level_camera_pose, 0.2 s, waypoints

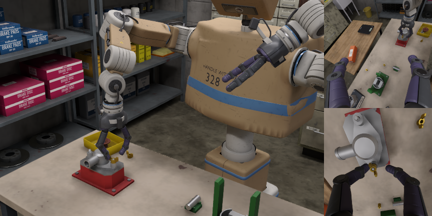R -144 617 1070, 0 100 -1, 80 1 60, 34, tips 0 -26 146, 0 24 146. L 162 307 871, -78 62 -5, 10 20 98, 126, tips 0 75 146, 0 -74 147. Base. Camera 1526, 0 40 92, 100 -1 0
R464654517500600499580501560034t500500500i500500500 L541577468422562495510520598126t500500500i500500500 B500500500

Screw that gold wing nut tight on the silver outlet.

R464654519500600500580500560021t500504499i500501500
